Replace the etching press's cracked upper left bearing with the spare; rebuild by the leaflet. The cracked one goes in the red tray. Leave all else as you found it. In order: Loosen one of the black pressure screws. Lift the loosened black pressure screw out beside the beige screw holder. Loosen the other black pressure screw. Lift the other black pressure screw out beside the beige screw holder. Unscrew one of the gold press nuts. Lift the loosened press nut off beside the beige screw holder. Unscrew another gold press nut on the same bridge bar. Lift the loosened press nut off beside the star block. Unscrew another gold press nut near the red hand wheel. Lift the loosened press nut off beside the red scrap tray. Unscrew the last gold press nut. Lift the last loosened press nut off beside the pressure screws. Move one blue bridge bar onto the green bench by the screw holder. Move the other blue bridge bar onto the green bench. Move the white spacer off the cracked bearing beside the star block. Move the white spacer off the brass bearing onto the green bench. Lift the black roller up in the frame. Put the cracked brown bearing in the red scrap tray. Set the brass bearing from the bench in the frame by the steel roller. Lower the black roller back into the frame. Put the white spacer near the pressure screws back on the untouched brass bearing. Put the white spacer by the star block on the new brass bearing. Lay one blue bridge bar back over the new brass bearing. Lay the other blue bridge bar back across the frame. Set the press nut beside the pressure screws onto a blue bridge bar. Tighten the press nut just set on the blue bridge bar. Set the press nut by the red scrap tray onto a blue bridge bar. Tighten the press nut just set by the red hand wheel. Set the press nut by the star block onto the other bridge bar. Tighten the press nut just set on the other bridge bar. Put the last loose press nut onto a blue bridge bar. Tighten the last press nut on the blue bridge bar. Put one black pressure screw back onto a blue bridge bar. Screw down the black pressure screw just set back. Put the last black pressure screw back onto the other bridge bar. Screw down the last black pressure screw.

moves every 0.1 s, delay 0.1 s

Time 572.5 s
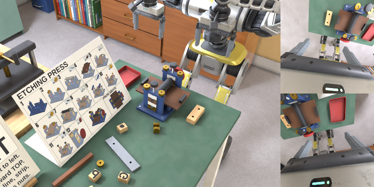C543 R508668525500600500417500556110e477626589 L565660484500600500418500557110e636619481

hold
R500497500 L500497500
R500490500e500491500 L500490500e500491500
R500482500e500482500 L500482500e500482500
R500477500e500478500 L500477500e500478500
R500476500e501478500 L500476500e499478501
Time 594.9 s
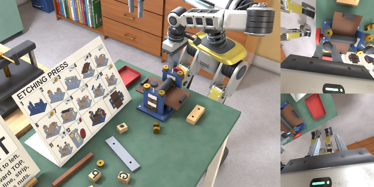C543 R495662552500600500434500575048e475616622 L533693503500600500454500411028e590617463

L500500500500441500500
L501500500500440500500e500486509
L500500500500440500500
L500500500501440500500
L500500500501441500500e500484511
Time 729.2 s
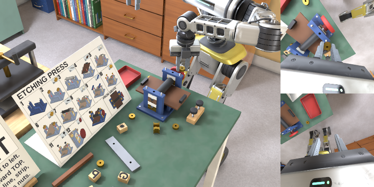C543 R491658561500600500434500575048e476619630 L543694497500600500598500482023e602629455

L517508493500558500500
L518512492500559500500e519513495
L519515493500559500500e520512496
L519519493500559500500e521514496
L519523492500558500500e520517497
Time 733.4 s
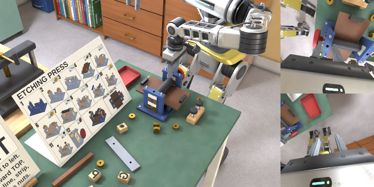C543 R491658561500600500434500575048e476619630 L534704503500600500444500417034e587633458

hold
hold
L500500500500500500466
hold
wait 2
L500497500
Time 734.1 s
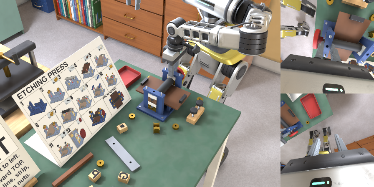C543 R491658561500600500434500575048e476619630 L534704503500600500444500417021e587633458

L500491500
L500484500
L500479500
L505478497
L515482491
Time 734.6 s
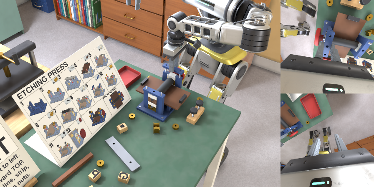C543 R491658561500600500434500575048e476619630 L534695502500600500444500417021e590629458

L530492483
L545504475
L552514471e564513489
L553521471e568518494
L551527473e567525500
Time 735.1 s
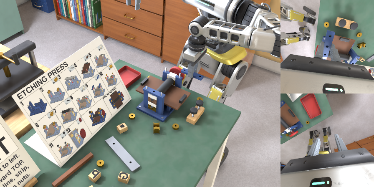C543 R491657561501600500434500575048e476619630 L557698489499600500444500417021e619634452

L549533474e564529507
L545537476e558527513
L539541479500500500500
L529542484
L518539490
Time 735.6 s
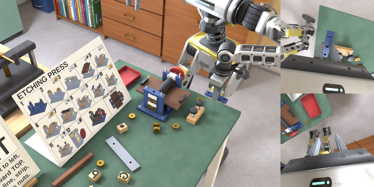C543 R492657561500600500434500575048e476619630 L580719477500600500444500417021e648648459

L508530495
L502519499
L500510500
L500505500
L500502500
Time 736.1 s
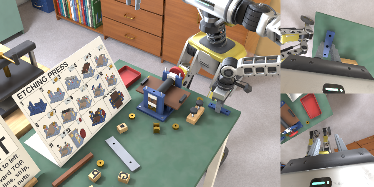C543 R491658561500600500434500575048e476619630 L582729476500600500444500417021e648651459

hold
hold
L500501500500500500513
hold
hold
hold
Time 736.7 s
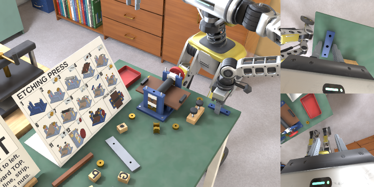C543 R491658561500600500434500575048e476619630 L582730476500600500444500417034e647651459

L500494500
L500484500
L495475500
L487470500
L474467499e475484489
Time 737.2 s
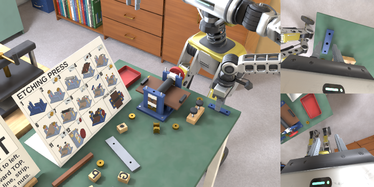C543 R491657561500600500434500575048e476619630 L580722476500600500444500417034e647649459

L460467497
L451470497
L448474498
L447476498
L445478497
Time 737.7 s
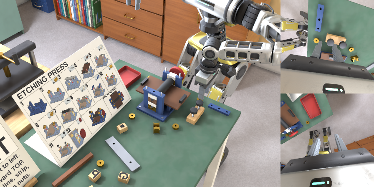C543 R491658561500600500434500575048e476619630 L557706475500600500444500417034e621638452

L444481497e447485502
L444484497e448487506
L444487497
L446492497
L454499497
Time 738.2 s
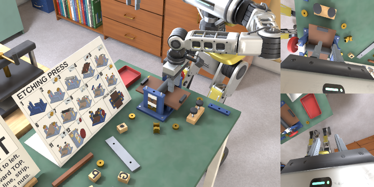C543 R491657561500600500434500575048e476618630 L526696474500600500444500417034e592633456

L466507498
L480513498
L492516498
L499515499
L500511500
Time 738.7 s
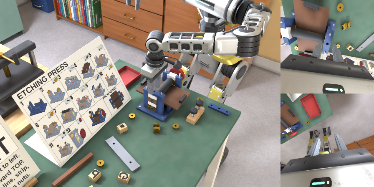C543 R491658561500600500434500575048e476619630 L513701473500600500444500417034e583637459

L500506499
hold
hold
hold
L500500500500500500466
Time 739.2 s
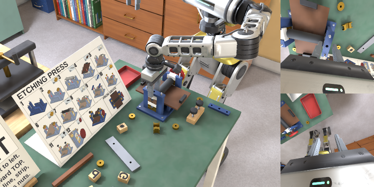C543 R491658561500600500434500575048e476619630 L513704473500600500444500417034e583638458

hold
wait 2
L500499500
L500494500
L500487500
L500481500
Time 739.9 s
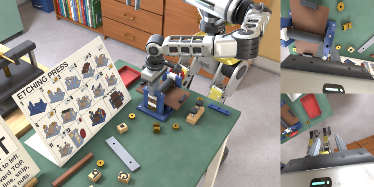C543 R491658561500600500434500575048e476619630 L513701473500600500444500417021e583636459

L500479498
L501484489500497500500
L502493477500494500500
L503510462500492500500
L503526450500492500500
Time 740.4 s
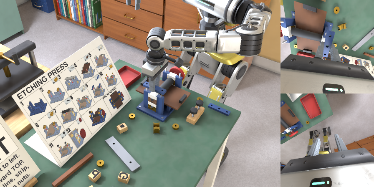C543 R491658561500600500434500575048e476619630 L513695466500600500449500414021e585636458

L503536447500493500500e502520496
L503539449500494500500e497520499
L503541453499494500500
L503541459499494500500
L502538469499494501500
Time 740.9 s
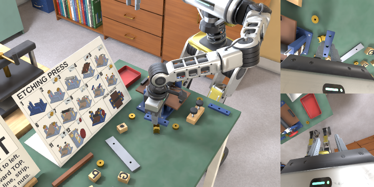C543 R491658561500600500434500575048e476619630 L515716439501600501460501408021e583648457

L501533479499494501500
L500523490
L499514498
L499507501500500500500
L500504500
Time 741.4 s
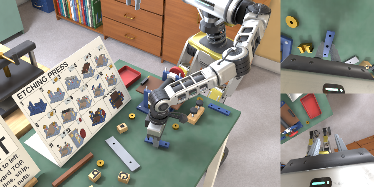C543 R491658561500600500434500575048e476619630 L516729431500600500466500406021e580655459

hold
hold
L500501501500500500513
hold
L500500500
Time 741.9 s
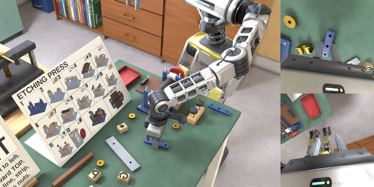C543 R491658561500600500434500575048e476619630 L516730431500600500467500406034e579656459

hold
L500498500
L500490500
L500480501
L499471508500503500500
L499467518500506500500
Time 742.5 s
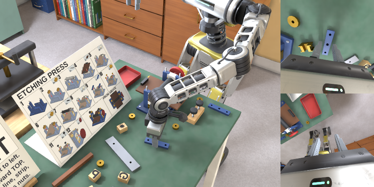C543 R491658561500600500434500575048e476619630 L516724432500600500466500406034e581651458

L498463528500506500500
L498462536500506500500
L497463541500506500500
L497465543501505500500
L497469546501505499500e500478504
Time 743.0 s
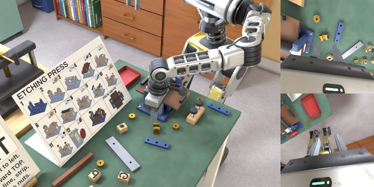C543 R491658561500600500434500575048e476619630 L514704450499600499455499411034e586639457

L497475546501506499500
L498487541500506500500
L498499533500506500500
L498512522501505500500
L499522512501504500500
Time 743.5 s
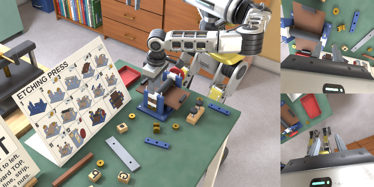C543 R491658561500600500434500575048e476619630 L513696471500600500446499416034e584634459

L500523505500503500500
L500517502
L500511500
L500507500
L500504500
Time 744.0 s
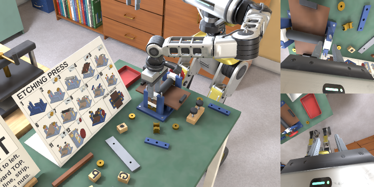C543 R491658561500600500434500575048e476619630 L513705473500600500443500418034e583638458

hold
hold
hold
L500500500500500500466
hold
hold
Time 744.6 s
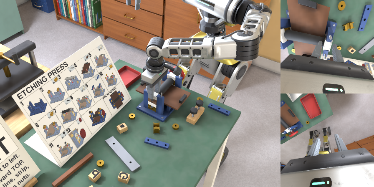C543 R491658561500600500434500575048e476619630 L513706473500600500443500418022e583639458

hold
L500497500
L500491500
L500485500
L500481500
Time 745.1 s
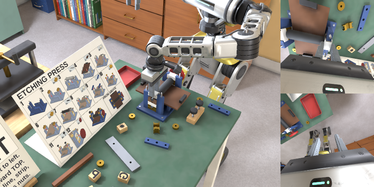C543 R491658561500600500434500575048e476619630 L513703473500600500443500418022e583637458

L498478498501504500500
L496475493500512500500
L492485486500519499500
L485502477500523500500
L481523471500524500500
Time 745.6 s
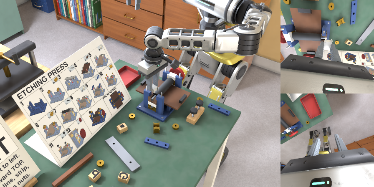C543 R491657561500600500434500575048e476619630 L509695467500600501424500435022e581636460

L479538468500523500500
L481545470499522500500
L484547474499521501500
L487544480499519501500
L492539487499518501500
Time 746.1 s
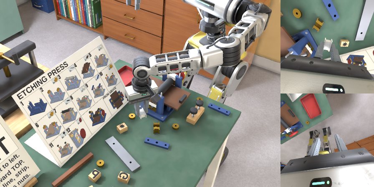C543 R491658561500600500434500575048e476619630 L500717453501600501405501469022e570650465

L496530493499514501500
L498519497
L499510499500501500500
L500506500
L500504500
